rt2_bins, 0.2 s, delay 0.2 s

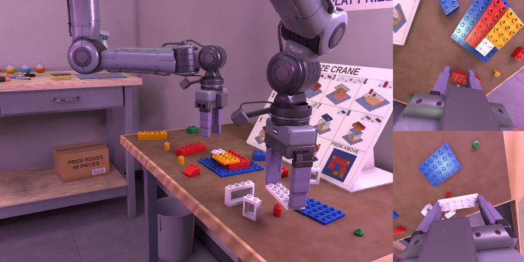R 416 -304 71, 0 0 -100, 3 -100 0, 88. L 375 121 69, 0 -1 -100, -75 -66 0, 42. Base. Camera 148 -866 332, 18 95 -25, 98 -18 1

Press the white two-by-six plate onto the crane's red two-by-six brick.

0 129 165 128 128 128 136 42 126 161 128 127 128 174 140 128 128 128
